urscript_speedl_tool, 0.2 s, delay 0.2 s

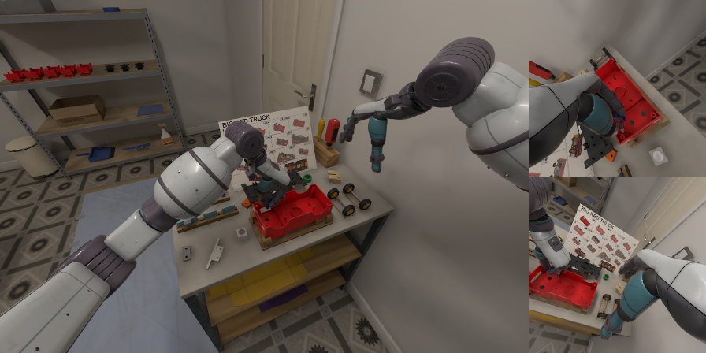R 257 323 482, 0 100 0, -27 0 96, 119, tips 21 -14 152, 30 130 154, 6 130 154. L 13 532 489, -21 98 -3, -93 -21 -29, 0, tips 22 -46 152, 34 -67 154, 9 -66 154. Base. Camera 663, 0 66 76, 100 0 0

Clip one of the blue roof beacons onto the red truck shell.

speedl(in_tool([0.000, 0.000, 0.000, 0.00, 0.00, 0.00]), a=5) # right
rq_move(0) # right
set_thumb([0.000, 0.000, 0.000]) # right
set_index([0.000, 0.000, 0.000]) # right
set_middle([0.000, 0.000, 0.000]) # right
speedl(in_tool([0.002, -0.007, 0.024, 0.01, 0.00, 0.02]), a=5) # left
rq_move(255) # left
set_thumb([0.000, 0.000, 0.000]) # left
set_index([0.000, 0.000, 0.000]) # left
set_middle([0.000, 0.000, 0.000]) # left
set_base([0.000, 0.000, 0.00])
